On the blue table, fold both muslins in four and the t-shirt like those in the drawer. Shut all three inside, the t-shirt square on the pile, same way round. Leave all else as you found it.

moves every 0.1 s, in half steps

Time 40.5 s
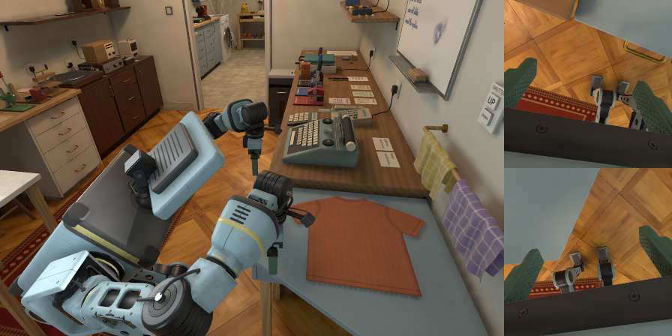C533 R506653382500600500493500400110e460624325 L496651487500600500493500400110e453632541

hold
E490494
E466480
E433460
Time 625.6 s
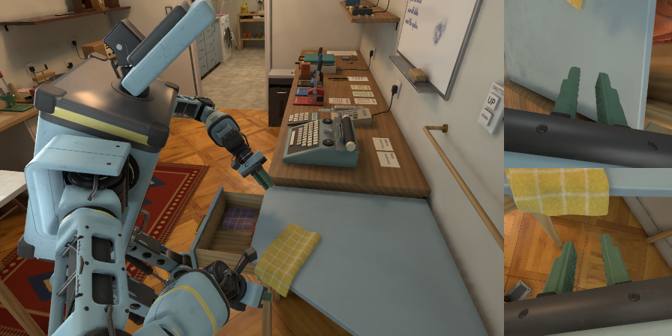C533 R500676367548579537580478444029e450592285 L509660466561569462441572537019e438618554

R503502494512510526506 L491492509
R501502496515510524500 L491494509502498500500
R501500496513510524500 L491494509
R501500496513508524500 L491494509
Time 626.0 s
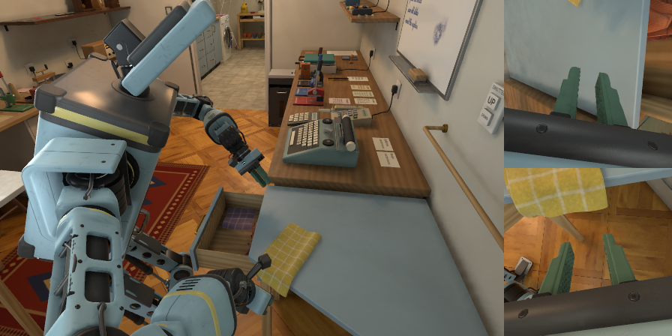C533 R500676366536583543577499437035e449590284 L507658468561570463441572537019e436616556

R500500498513508524500 L491494507500500502500
R500500498512510526500 L493494507
R500500498512510526500 L493494507500500500507
R500500498513510524500 L493494505
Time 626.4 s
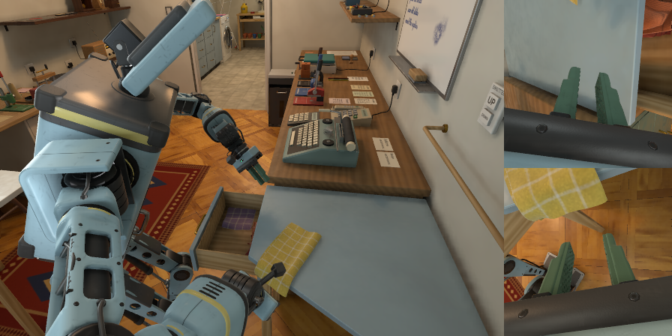C533 R500676365523584549571520432035e450589284 L505657470561570463440571537023e434614558

R498498498513510524506 L493494505502500502500
R498498500515510524500 L493494507
R500498500515510524500 L493496505
R498498500512508526500 L493496505
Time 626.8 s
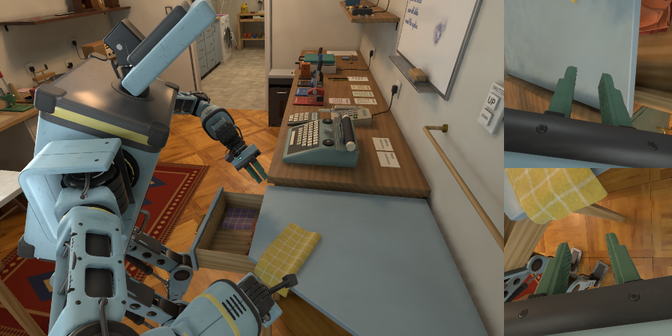C533 R500676365512582557560539431041e451589285 L503656471560571463440570537026e433613559

R498498500512508526500 L495496505500498500500
R498498500513510524500 L495496505
R498498502513510524500 L493496505500500502500
R497498504515510524500 L493496507
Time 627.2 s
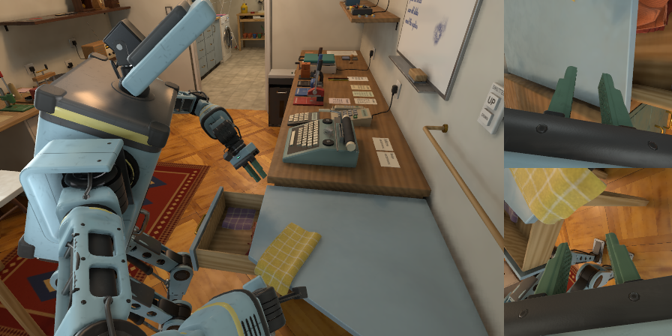C533 R500675365501577564546557432041e453590286 L502655472560571464439570537026e432612560

R497498504515512520507 L495496507
R500498502514518514500 L495496507
R502498502515522508500 L495496507502500500500
R502500502515522506500 L495496505
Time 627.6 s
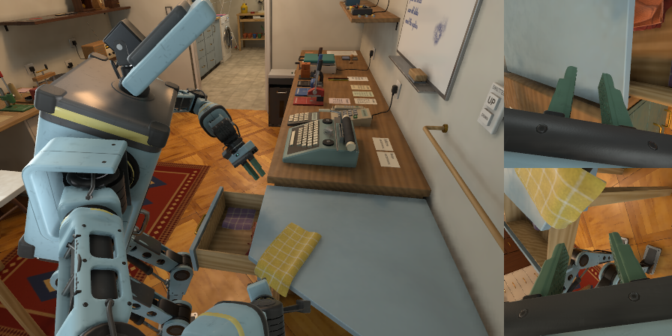C533 R500674366501569573530569434048e452591285 L501654474560572464439570537026e430611561

R502500502516524504500 L495496505500500502500
R500500502518524505500 L495496505
R498502502518524505500 L495496505
R500502502516524504500 L495498507502500500500
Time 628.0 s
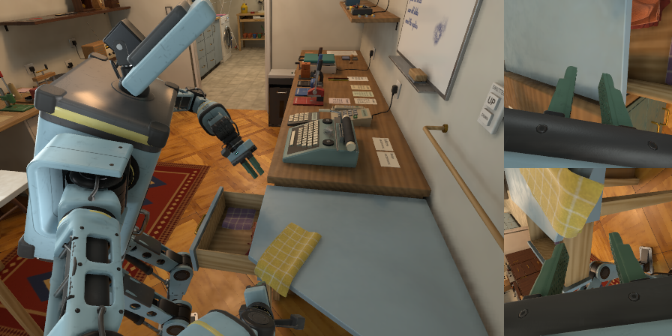C533 R500675367513559580516578440048e448593284 L500653475559572464438569537026e429609562

R500502502515522506507 L497498508
R498502502512516504500 L497498504
R500502500508510501500 L498498502500500502500
R500502500506508503500
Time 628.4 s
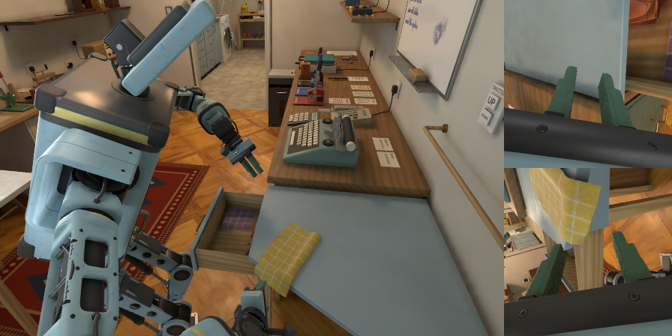C533 R500675367522552583506584446055e445595283 L499653476558573464438568538026e428608562

R498502502506508503500 L500500502
R500500502506508501500 L499500504
R498502500506508501500
R498502502506508501500 L498498502
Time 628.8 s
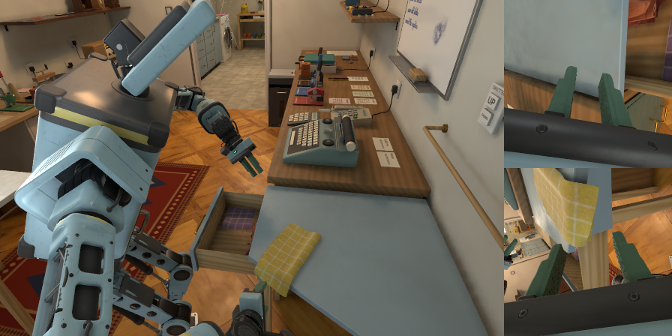C533 R500675367526549583502586449055e441598283 L499653477558573464438568538026e428608563

R498502502506510503500 L498498502
R500502500506510503500 L499500504
R500502500508510501500e472526500 L499500504
R500502500508510501500e468528499 L497500504
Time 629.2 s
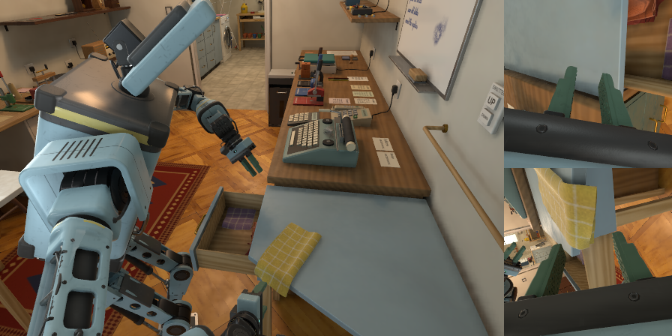C533 R499676367531545584497588454055e436603282 L498652477558573464438568538026e427608563

R496504501510516503500 L497498504502500500500e502492502
R498504502514522504500 L497498504502500502500
R496506499516522504500 L497498504
R496506497514520504506 L495500505500500500504
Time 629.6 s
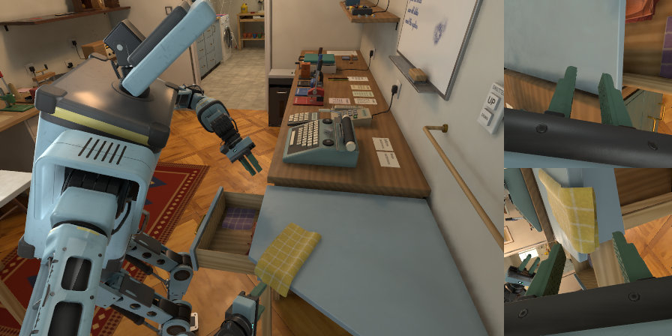C533 R498677367542538582488592463055e426610283 L498652478558574465437567538026e427606564

R498504500512516504500e454536511 L497498504500500500500
R498504500510512503500 L499498504
hold
R498502500500502500500
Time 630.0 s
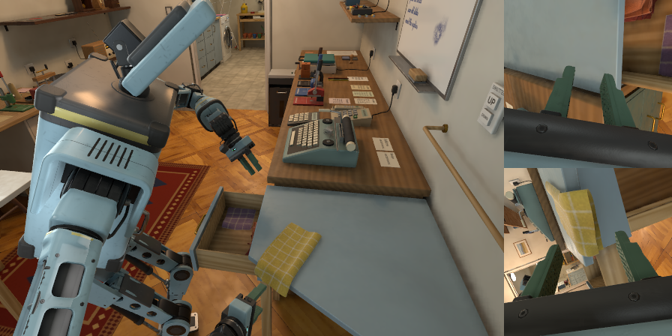C533 R498678367548534581483594471061e419616285 L497652479558574465437567538030e426605564

hold
hold
hold
hold
R503502507504502499500
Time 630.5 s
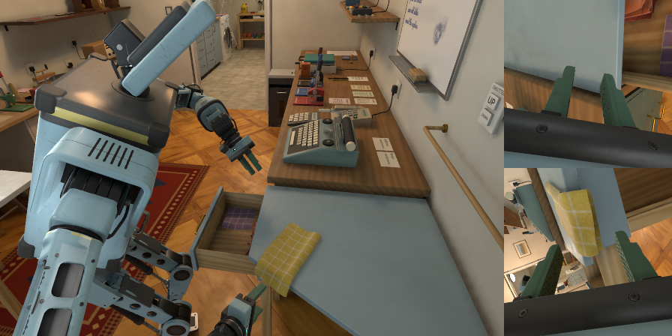C533 R498678367549534580483594471061e419616285 L497652479558574465437567538030e426605564

R504504513507502497500e483534516
R507506519509502493500e474552526
R510508526513504492500e472562536
R510510530515504492500e471568544
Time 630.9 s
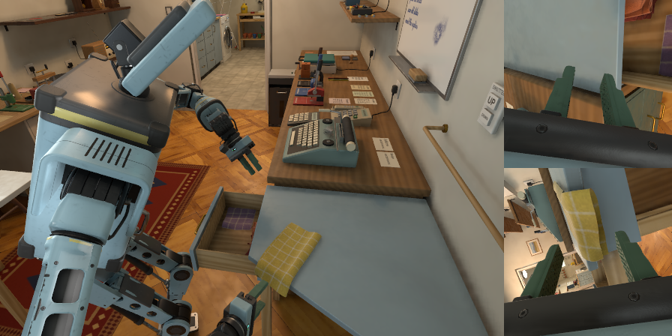C533 R500679372552524582487597479061e414626291 L497652479558574465437567538030e426605564

R508510529516502490500e470568550
R508510527514504490500e472564552
R510510528513504492504e476558555
R507508521511502494500e483546548
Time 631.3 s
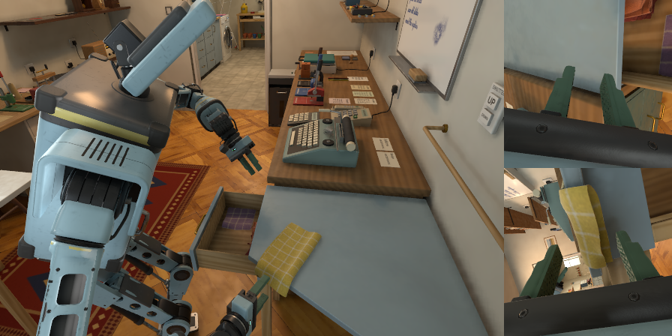C533 R502682378555512583494599490065e408641302 L497652479558574465437567538030e426606564

R506506515507502495500e489530535
R503504507504502499500
hold
hold
hold
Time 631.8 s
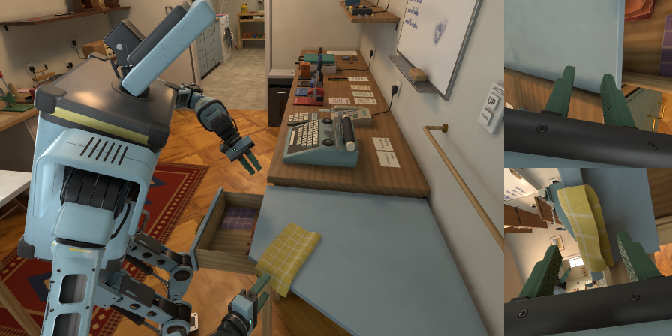C533 R502682379556509582495600493065e407645307 L497652479558574465437567538030e426605564

hold
R505500507
R510500516e504512511
R513500520e505518519
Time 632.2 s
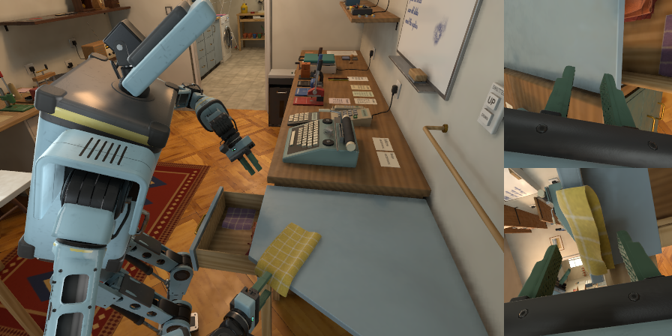C533 R504682382556509582495600493065e407646308 L497652479558574465437567538030e426606564

R517500525 L500500500
R515500522
R513500520
R510500516
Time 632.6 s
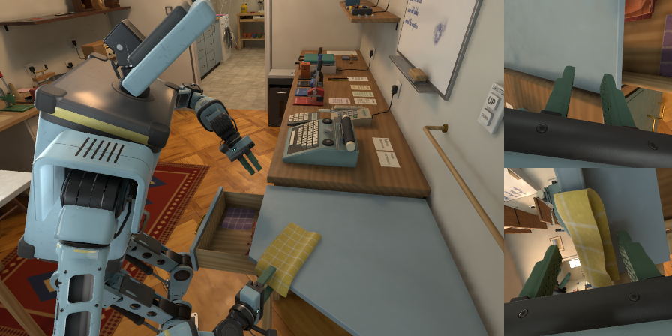C533 R507682386556509582495600493065e410649311 L497652479558574465437567538030e426606564

R506498511
R503498507
R502496502500500498478
R499490496
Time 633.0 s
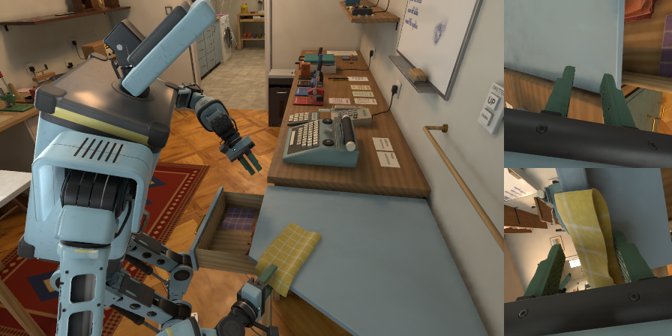C533 R508681387556508582496600493049e411649312 L497652479558574465437567538030e426606564

R495488491500500500480
R493490491
R493492491
hold
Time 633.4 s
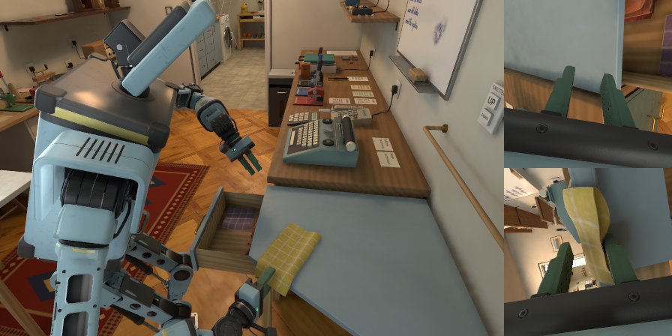C533 R506679385556508582495600493036e410648310 L497652479558574465437567538030e426606564

hold
hold
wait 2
R499498496500500500488
R495494493500500500471
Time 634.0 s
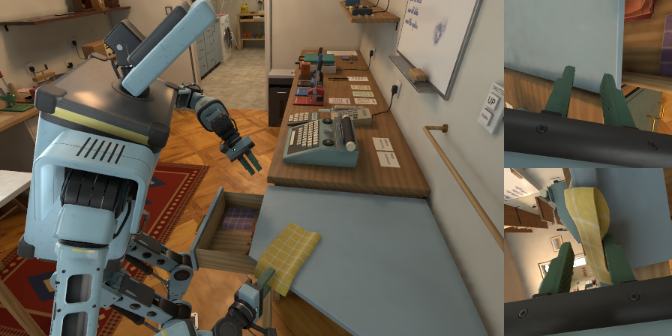C533 R506679385556508582495600493027e409647310 L497652479558574465437567538030e426606564

R495492493
R497492493
R499494496500500500497
hold
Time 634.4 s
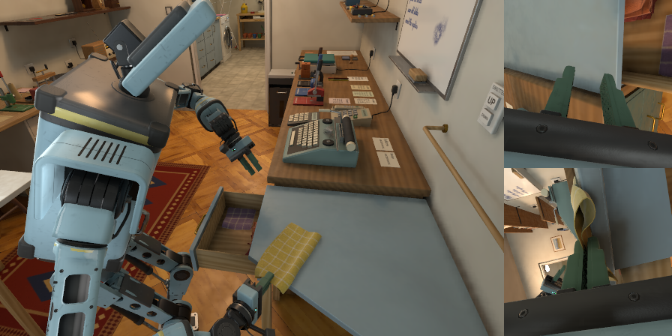C533 R505678384556508582495600493002e409646308 L497652479558574465437567538030e426606564

R500500502500500500505
hold
R500500500
R500500500500500500497
